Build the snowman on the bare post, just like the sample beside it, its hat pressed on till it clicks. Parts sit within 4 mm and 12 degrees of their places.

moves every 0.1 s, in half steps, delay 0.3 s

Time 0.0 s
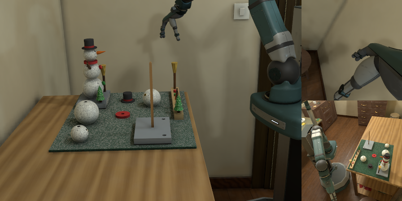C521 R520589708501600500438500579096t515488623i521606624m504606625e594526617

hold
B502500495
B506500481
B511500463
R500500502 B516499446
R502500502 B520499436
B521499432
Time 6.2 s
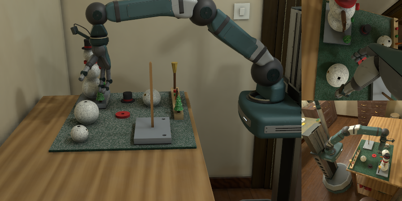C521 R444600562462580453550560562093t515493624i521601625m504601625e541544579

R482572474500496500500
R482556474500496500500
R482544476500496500500
R488526486
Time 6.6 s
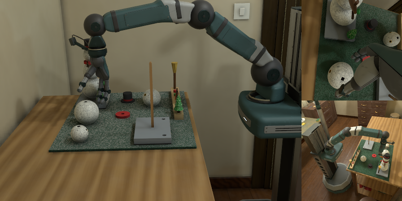C521 R442611559462580453550560562093t515493624i521601625m504601625e538548578

hold
hold
hold
Rt500506500i500495500m500495500
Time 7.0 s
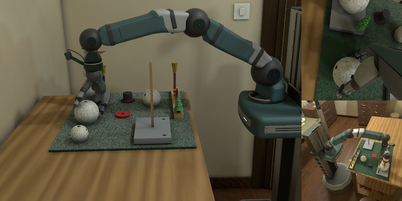C521 R438621554464580452549560564093t515493624i521601625m504601625e534553576

R500500500
Rt500506500i500495500m500495500
Rt500505500i500495500m500495500
Rt500506500i500495500m500495500
Rt500506500i500499500m500495500
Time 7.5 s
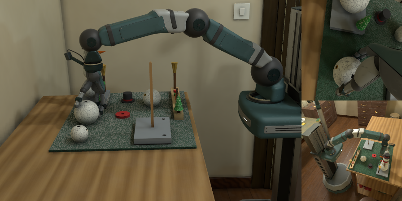C521 R439620554463580452548560564084t515498624i521596625m504597625e534553576

Rt500503500i500499500m500499500
Rt500507501i500496501m500499500
Rt500508501i500494501m500498500
Rm500497500
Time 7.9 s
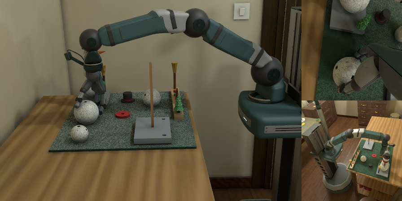C521 R438621554464580452548560564077t515501624i521593625m504593625e534553575

hold
hold
R502488498500478500500
R507478497500456500500
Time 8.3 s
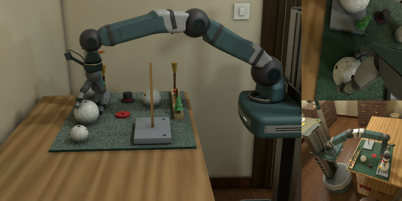C521 R439620554463580452548560564077t515502624i521593626m504594625e534553575

R509480498500442500500
R507492495500438500500
R507498493500436500500
R507500493500434500500
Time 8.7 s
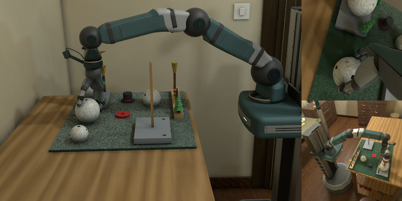C521 R440618554474580446535560572077t515502624i521593626m504594625e534553576

R507498493500434500500
R507500493500434500500
R508500491500436500500
R508500491500436500500
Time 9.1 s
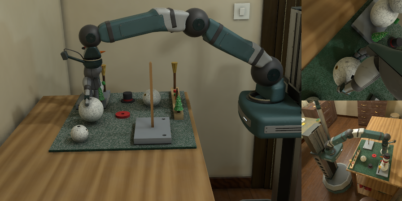C521 R442617552500580440499560580077t515502624i521593626m504594625e534553576

R508500489500434500500
R508500489500434500500
R510500490500436500500
R508500489500436500500
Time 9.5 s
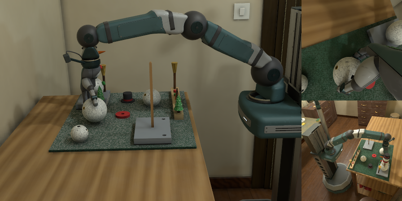C521 R445617551527580446464560571077t515502624i521593626m504594625e532556576

R508498487500434500500
R510500488500434500500
R510500488500436500500
R510500488500436500500
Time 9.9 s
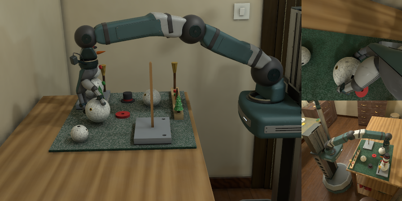C521 R447617549548580464436560548077t515502624i521593626m504594625e531558575

R511500486500434500500
R513500486500434500500
R515498486500436500500
R514498488500436500500
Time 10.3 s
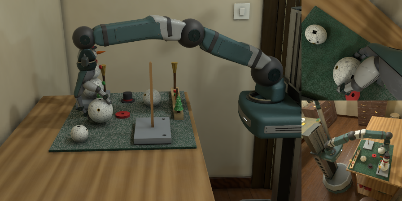C521 R450618547559580489421560514077t515502624i521593626m504594625e529561572

R514498488500434500500
R514500488500434500500
R517500487500436500500
R517500487500436500500
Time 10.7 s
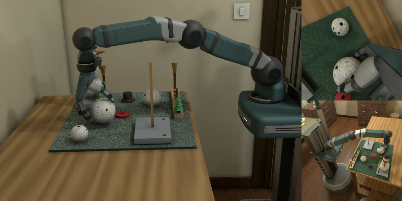C521 R453617546558580517423560477077t515502624i521593626m504594625e530562570

R516500489500434500500
R516500489500438500500
R514510492500450500500
R511520496500466500500
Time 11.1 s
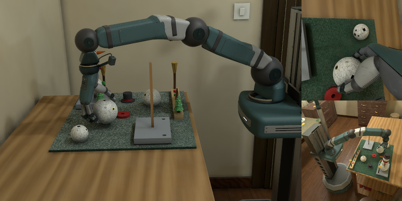C521 R455617544544580541442560445077t515502624i521593626m504594625e532560567

R504518499500482500500
hold
R500500500
R500500500500500500500
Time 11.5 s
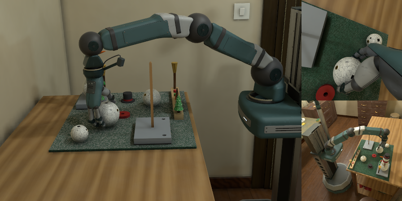C521 R457620543529580553462560430077t515502624i521593626m504594625e534556566

Rt500506500i499496500
Rt500502500i500499500m500499500
Rt500499500i500501500m500501500
Rt500497500i500503500m500504500
Rt500495500i500505500m500505500
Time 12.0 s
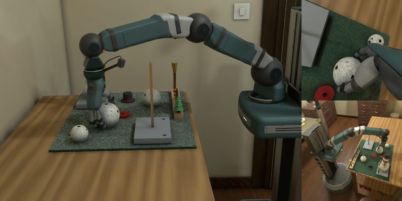C521 R457620543528580553463560429077t515502624i521593625m504593625e535556566

Rt500491500i500508500m500508500
Rt500493500i500505500m500505500
hold
hold
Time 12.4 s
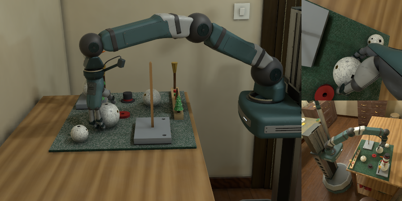C521 R457620543528580553463560429086t515497624i521598625m504598625e534556566

hold
R500476488495496517500t500497499i500504499m500504500
R502458478487490536500
R511458484485490548500
R515480497485492550500
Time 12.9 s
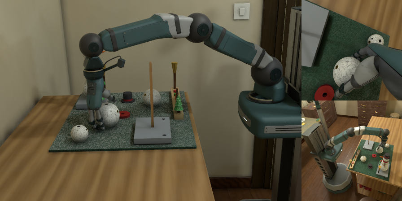C521 R457620543528580553463560429095t515491624i521601625m504602625e534556566

R517496505485492550500
R519500506484494552500
R521506506484494552500
R517514507487494550500
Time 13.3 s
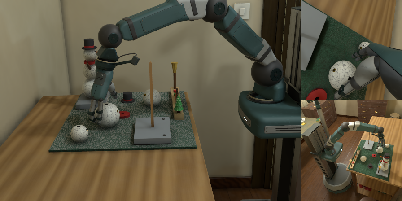C521 R457615540500589546452541422096t515489623i521605624m504605625e550538570

R504530513488496545500
R490542519491500539500
R489534514494502523500
R497514508
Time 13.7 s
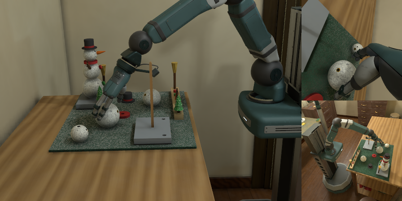C521 R460615541466587536446513417096t515488623i521605624m504606625e565526575

R500502502500500502500
hold
hold
Rt500509501i500495501m500495500
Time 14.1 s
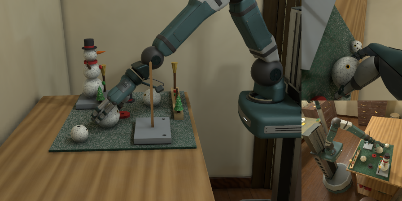C521 R458621544451581532445499417096t515488623i521605624m504606625e566526576

hold
Rt500508501i500493501m500495500
Rt500506500i500495500m500495500
Rt500505500i500496500m500495500
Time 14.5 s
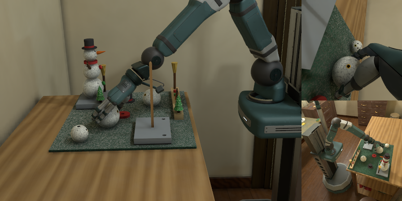C521 R458621544451581532445499417095t515493624i521602625m504603625e566526576

Rt500505500i500496500m500495500
Rt500501500i500501500m500495500
Rm500495500
Rm500495500
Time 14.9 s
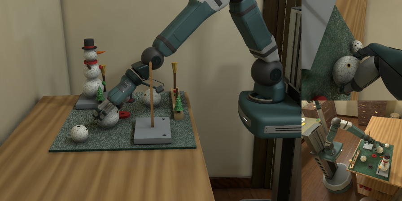C521 R458621544451581532445499417081t515501624i521596625m504597625e566526576

Rt500504500i500498500m500499500
Rt500511501i500494501m500499500
Rt500517500i500490501m500497500
Rt500518500i499490501m500494500
Ri499489501m500493500
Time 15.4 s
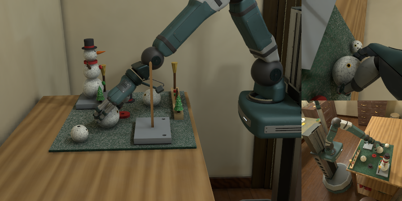C521 R458621544451581532445499417080t515500624i521597626m504593625e566526576

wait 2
R500496500
R500488500e500488500
R500474500e500474500
R500462500e498462500
R500452500e502456500
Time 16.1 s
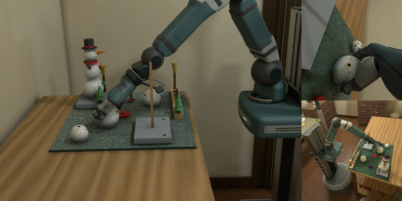C521 R458621544451581532445499417076t515503624i521595626m504593625e566526576

R500444500e506452501
R500448500e504454501
R500454500e502456500
R500458500e500458500
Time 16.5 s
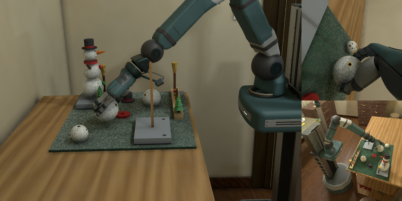C521 R458614544451581532445499417076t515503624i521595626m504593625e566519576

R500458500e500458500
R502458500e500458500
R500458500e500458500
R500458500e500458500
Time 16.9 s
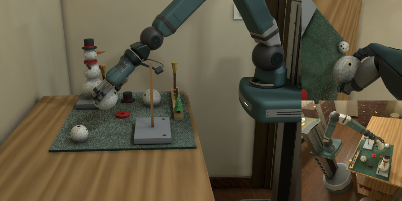C521 R458604544451581532445499417076t515503624i521595626m504593625e567510576

R500460500e498458500
R500458502e500456500
R500456502e500456500
R500456500e500456500
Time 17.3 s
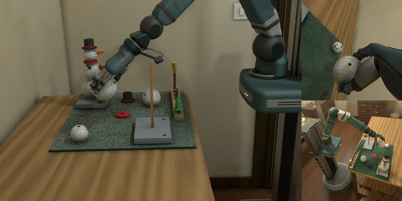C521 R458595544451581532445499417076t515503624i521595626m504593625e567501576

R500456500e500456500
R500460500e498458500
R500470500e494460499
R502486500e494476499
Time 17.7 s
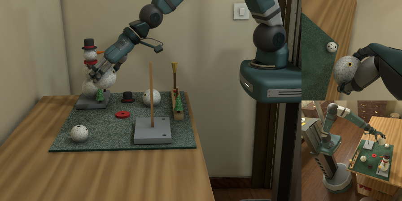C521 R458586544451581532445499417076t515503624i521595626m504593625e566493576

R500496500
hold
hold
hold
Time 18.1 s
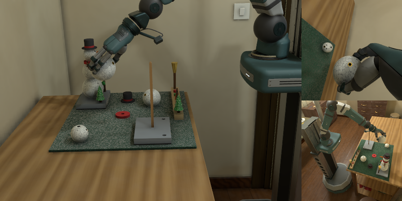C521 R458580544451581532445499417076t515503624i521595626m504593625e566485576

R506492499
R530466489500496500500
R559436480502492498500
R575420471502488498500
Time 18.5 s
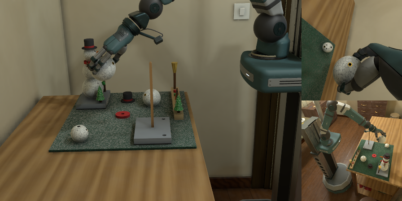C521 R458580544451581532445499417076t515503624i521595626m504593625e566485576

R578424464500488498500
R581436456500486500500
R587446449498484500500
R595458448500482500500
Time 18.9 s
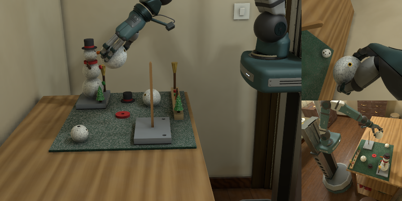C521 R470568539449581529450500413076t515503624i521595626m504593625e577480579

R595472450500480500500
R574494461500484500500
R550514473498490500500
R523516484
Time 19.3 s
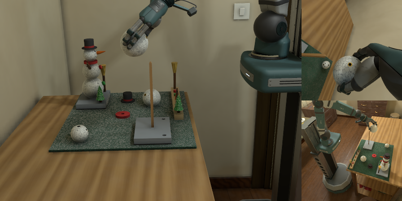C521 R487558530445581523461500408076t515503624i521595626m504593625e593476583

R507508493500498498500
R502500498
hold
Rt499516500m501493500
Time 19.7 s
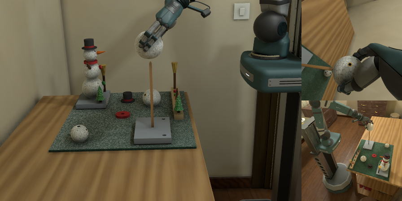C521 R496559525444581519467499406076t515503624i521595626m504593625e599476586

hold
R500500498
hold
hold
hold
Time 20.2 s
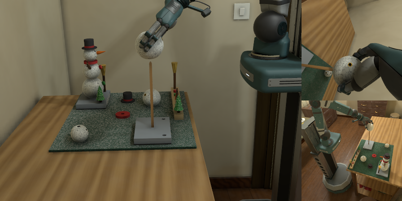C521 R496559525444581519467500406076t515503624i521595626m504593625e598476586

R502512502497500504500
R501524504497500508500
R501534504
R500538502
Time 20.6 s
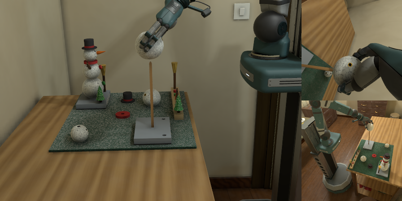C521 R496560525444581519467499406076t514503624i521595626m504593625e598476586

R500554502
R498570500t503517500
R500582500
R498584500
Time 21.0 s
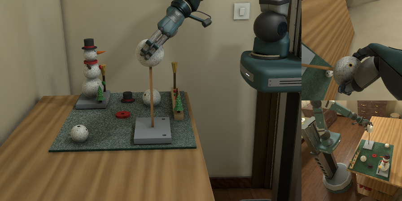C521 R496567525442579518467497406076t513503624i521594626m504593626e596476585

R500588500500498502500
R500592500501496506500
R500596500501496508500
R500596500502494509500
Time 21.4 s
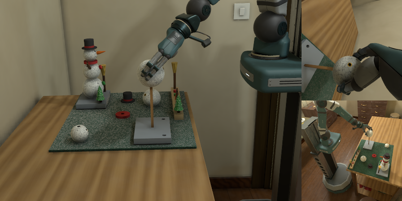C521 R496583525442579518467497406076t516502624i521594626m504592626e587478579

R500596498502494509500
R500592498503494507500
R500576500501496504500
R500552500
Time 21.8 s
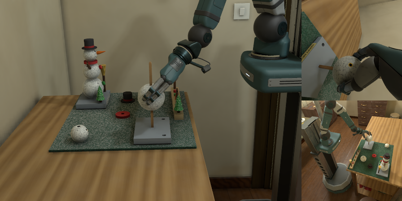C521 R496602525437576517470497405076t516503624i521594626m504592626e573483570

R500526500500500502500
hold
hold
hold
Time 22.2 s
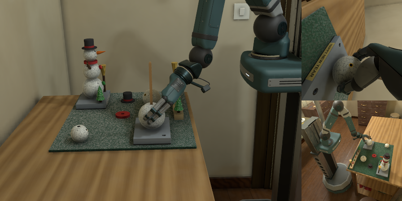C521 R496616525434574516472497404076t515503624i521594626m504592626e561492562

Rt501509501i500495501m500497500
Rt501500500i501500500m500500501
Rt500498500i500502500m500502500
R500502500t500496500i500504500m500504500
Rt500489499i499506500m500510499
Rt501489499i500507499m500510499
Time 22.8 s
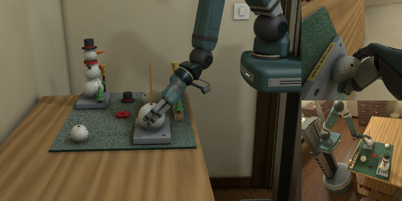C521 R496616525434573516472496404077t514502624i521595626m503593626e560493561

Ri500504499
Rm501502500
hold
hold
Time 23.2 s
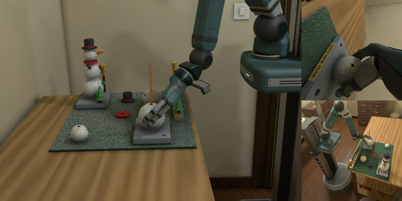C521 R496617525434574516472497404096t515492624i521602625m503602625e560493561

hold
hold
R525472495500496500500t500509501i500492500m500488500
R548444493502490500500
R559424509517484497500i500493499
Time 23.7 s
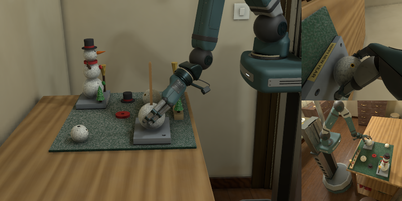C521 R496617525434574516472497404096t515489623i521601626m504604625e560493561

R549422531534480494500t500505500i500500499
R537422552547476488500t500504501i500501500m500499500
R528426570554474486500t500514501i500494501m500495500
R512440590557474480500t500504500i500497500m500498500
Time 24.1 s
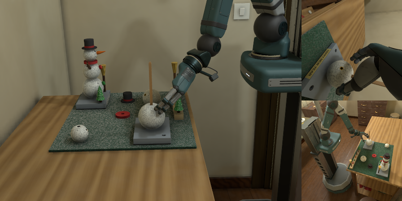C521 R505605526434573516480504402080t515498624i521592626m504593625e571485566

R494458609555478476500t500510500i500492500m500497500
R477480622551484469500t500494499i500503499m500503500
R469500633545486464500
R469524635539488456500
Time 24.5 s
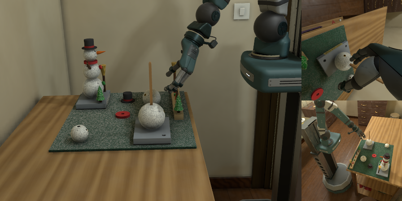C521 R510592541437571531500540408068t515507625i521589626m504590625e590477581

R472546631531486451500
R466570618525478452500
R463582599516470458500
R475560560507478473500
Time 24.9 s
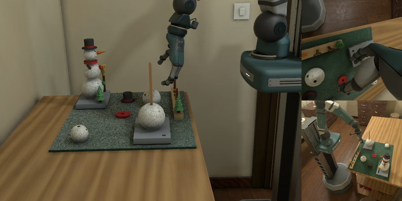C521 R505593566452574546523562425075t515502624i521592625m504592625e587477583

R489526524
hold
R502500500500500500500
R497508504
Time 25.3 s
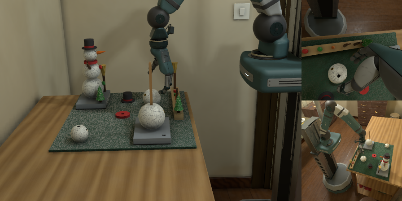C521 R500606582463580547549560437076t515502624i521592625m504592625e566484583

R492542513500504500500
R484576521500506500500
R479582527500508500500
R479564527500508500500
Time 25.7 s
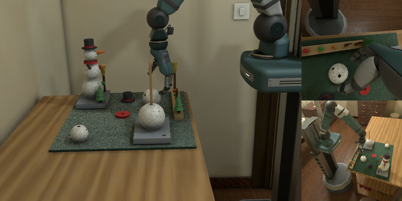C521 R500607583463580547549560437076t515502624i521592625m504592625e564485583

R488532518
R497510508
hold
hold
